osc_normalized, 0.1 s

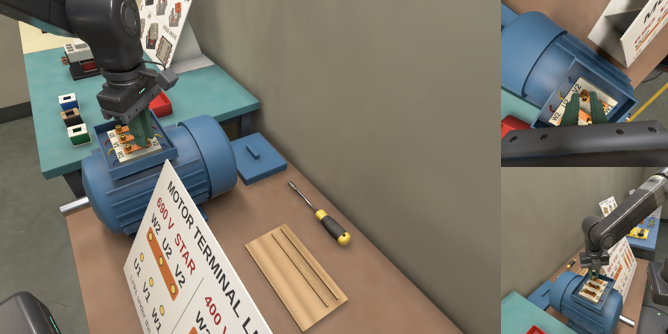R 460 193 258, 0 1 -100, -90 -43 -1, 16. Base. Camera 270 -278 629, 52 49 -70, 69 -72 1

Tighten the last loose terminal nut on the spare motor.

[-0.002, -0.001, 0.003, -0.007, 0.001, 0.345, 0.71, 0.000, 0.000, 0.000]
